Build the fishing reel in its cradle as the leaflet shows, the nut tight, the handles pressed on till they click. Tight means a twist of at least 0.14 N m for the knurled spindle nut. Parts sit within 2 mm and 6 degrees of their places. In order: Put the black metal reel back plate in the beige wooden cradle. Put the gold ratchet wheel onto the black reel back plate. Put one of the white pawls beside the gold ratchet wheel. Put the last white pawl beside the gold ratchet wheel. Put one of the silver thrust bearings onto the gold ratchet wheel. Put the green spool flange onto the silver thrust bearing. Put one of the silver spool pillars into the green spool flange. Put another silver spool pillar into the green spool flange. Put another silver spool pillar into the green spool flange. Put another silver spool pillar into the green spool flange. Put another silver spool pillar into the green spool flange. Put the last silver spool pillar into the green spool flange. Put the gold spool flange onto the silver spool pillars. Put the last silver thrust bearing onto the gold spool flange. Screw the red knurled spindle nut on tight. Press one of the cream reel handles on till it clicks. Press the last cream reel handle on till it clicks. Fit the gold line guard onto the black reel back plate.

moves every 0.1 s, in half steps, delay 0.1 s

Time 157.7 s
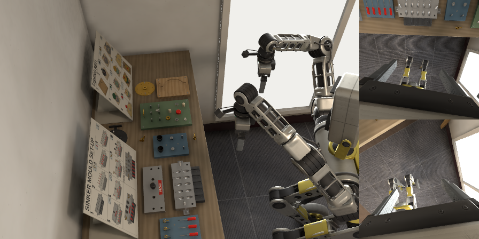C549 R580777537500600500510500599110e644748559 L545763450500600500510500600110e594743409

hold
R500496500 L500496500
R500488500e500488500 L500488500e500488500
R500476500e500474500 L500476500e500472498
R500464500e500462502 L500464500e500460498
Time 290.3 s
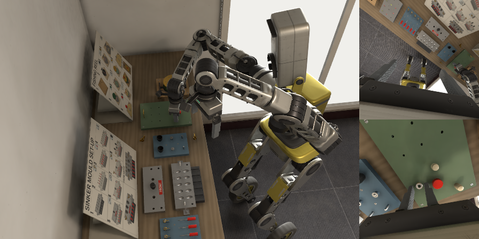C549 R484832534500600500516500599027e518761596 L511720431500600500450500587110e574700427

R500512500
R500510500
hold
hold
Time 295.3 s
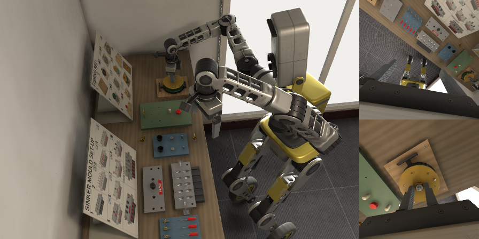C549 R480823594500600500516500599026e548751610 L511720431500600500450500587110e574700427

R501460494
R503456479
R505466453
R511484422
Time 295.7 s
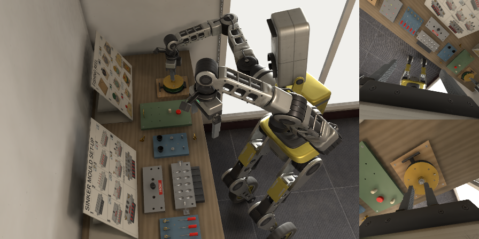C549 R480815592500600500516500599026e550750610 L511720431500600500450500587110e574700427

R514502401e475510495
R513512393e465514493
R513522391500500500509e454514488
R515530393
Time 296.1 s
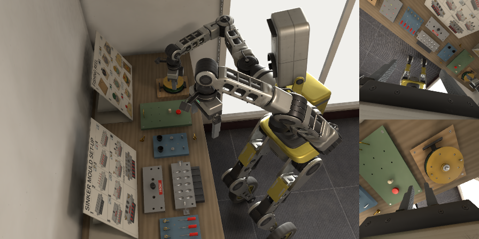C549 R483815569500600501516499599026e545752609 L511720431500600500450500587110e575700426

R512538399
R511550409
R509552432498500500500
R505546463
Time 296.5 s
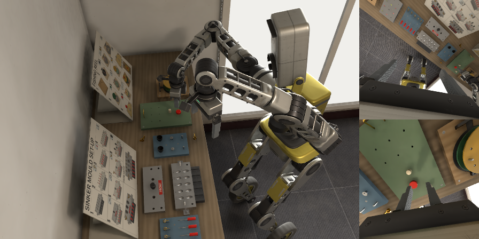C549 R486825549500600501516499599035e532755604 L511720431500600500450500587110e574700427

R502530486
R501514496
hold
hold
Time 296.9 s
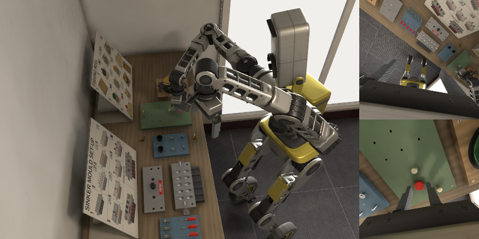C549 R487830545500600500516500599035e527757602 L511720431500600500450500587110e574700427

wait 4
R500504500
R500510500
R500514500
R500514500
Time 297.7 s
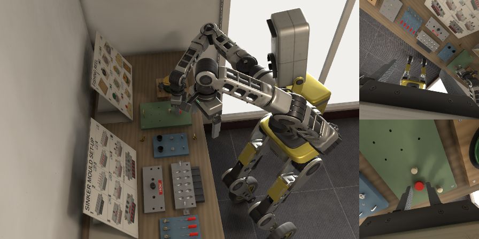C549 R487831545500600500516500599035e527757602 L511720431500600500450500587110e574700427

R500512500
R500510500
R500506500
hold
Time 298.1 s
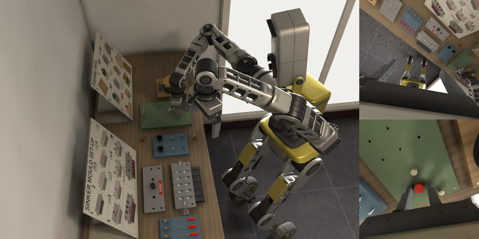C549 R487833545500600500517500599035e527757602 L511720431500600500450500587110e574700427

hold
R500500500500500500465
hold
hold
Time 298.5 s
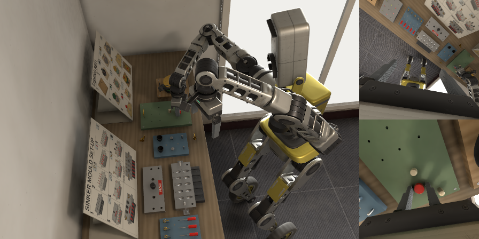C549 R487834545500600500517500599025e527757602 L511720431500600500450500587110e574700427

hold
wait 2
R500484502500502500500
R499468508500504500500
R496452527500508500500
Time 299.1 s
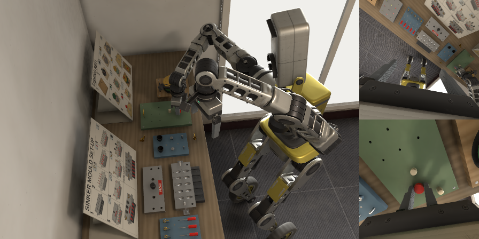C549 R487833546500600500517500599025e527757602 L511720431500600500450500587110e574700427

R495442549500510500500
R492446570500512500500
R489454582500514500500
R489462591500514500500e551490517
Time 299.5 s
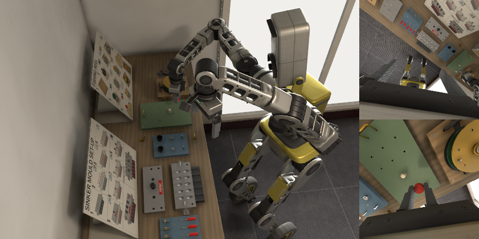C549 R485820558500600500525500597025e536753606 L511720431500600500450500587110e574700427

R489470594500514500500e551494515
R489480596500514500500e544494512
R489486596502514498500
R489494591502512500500
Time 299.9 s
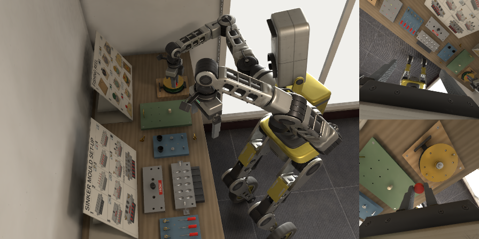C549 R483814578500600499535501594025e547751609 L511720431500600500450500587110e574700427

R491506578502510500500
R493514553500508500500
R496518527500506500500
R499514508
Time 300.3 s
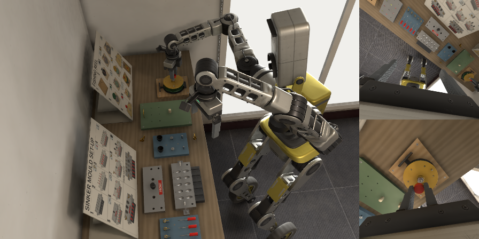C549 R481816592500600499542500591025e550750610 L511720431500600500450500587110e575700426

hold
hold
R500500500
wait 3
R497504505
R495510507
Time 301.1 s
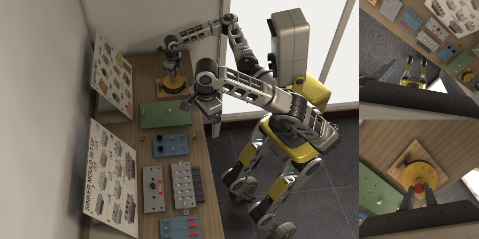C549 R481817593500600500543500590025e550750610 L511720431500600500450500587110e575700426

R495510505
R498508502
R500506500
R500504500
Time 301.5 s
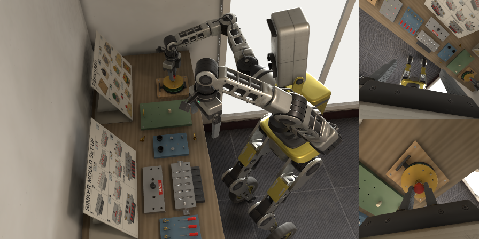C549 R480819594500600500543500590025e549750610 L511720431500600500450500587110e575700426

R500504500
R500504500
hold
R500500500
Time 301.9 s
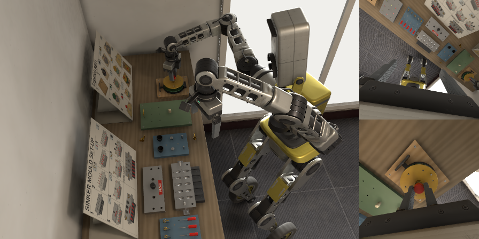C549 R480820594500600500543500590025e549750610 L511720431500600500450500587110e575700426

hold
hold
R500500500500548500500e500504500
R500500500500596500500
R500500500500614500500
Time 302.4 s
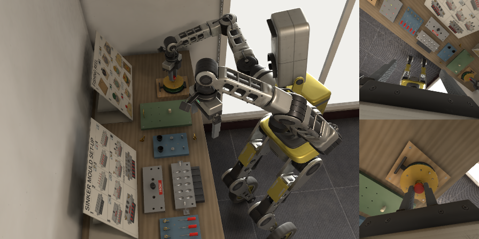C549 R480820594500600500563500578025e549750610 L511720431500600500450500587110e574700427

R500500500500616500500e500498500
R500500500500616500500
R500500500500616500500
R500500500500616500500e504502501
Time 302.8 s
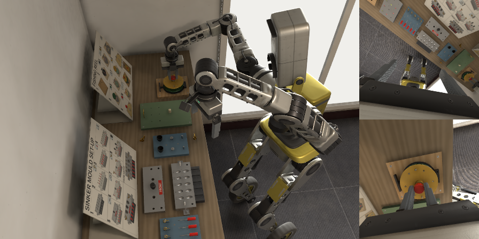C549 R480820594500600500599500513025e549750610 L511720431500600500450500587110e574700427

R500500500500616500500
R500500500500616500500
R500502500500618500500
R500502500500618500500e500500500
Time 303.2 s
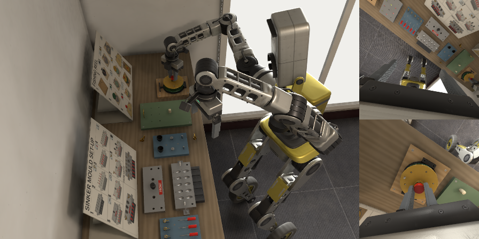C549 R480820594500600500574500433025e549749610 L511720431500600500450500587110e574700427

R500502500500616500500
R500502500500616500500
R500502500500616500500e500498500
R500502500500616500500
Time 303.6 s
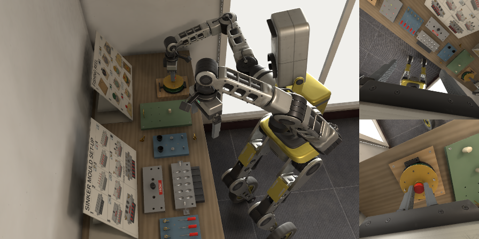C549 R480820594500600500485500401025e549748610 L511720431500600500450500587110e574700427

R500502500500616500500e500500500
R500502500500616500500
R500502500500616500500
R500502500500616500500e500500500
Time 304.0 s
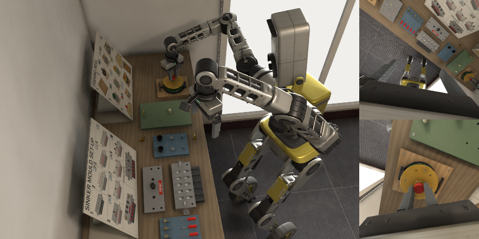C549 R480820594500600500415500447025e549748610 L511720431500600500450500587110e574700427

R500502500500616500500
R500502500500616500500
R500502500500618500500e500500500
R500500500500618500500
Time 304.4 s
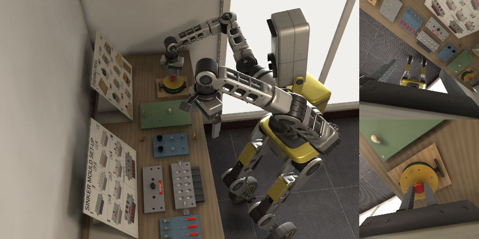C549 R480820594500600500405500531025e549747609 L511720431500600500450500587110e574700427

R500500500500608500500
R500500500500568500500
hold
R500500500500504500500
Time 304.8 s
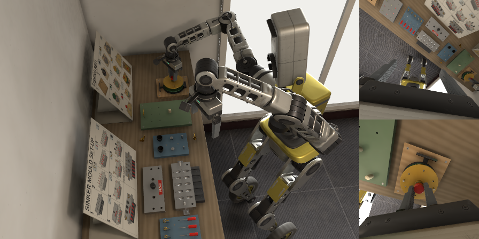C549 R480820594500600500441500581025e548747609 L511720431500600500450500587110e574700427

hold
hold
R500500500500500500510
R500500500500500500509
hold
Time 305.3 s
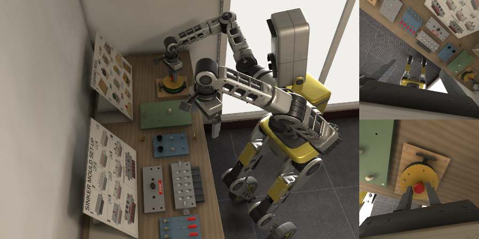C549 R480820594500600500442500581035e548747609 L511720431500600500450500587110e574700427

hold
R500500500500492500500
R500500500500452500500
R500500500500410500500e502508502
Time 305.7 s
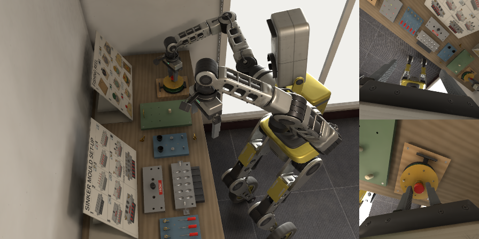C549 R480820594500600500436500577034e548747609 L511720431500600500450500587110e574700427

R500500500500390500500
R500500500500386500500
R500500500500384500500
R498500500500384500500e502506502
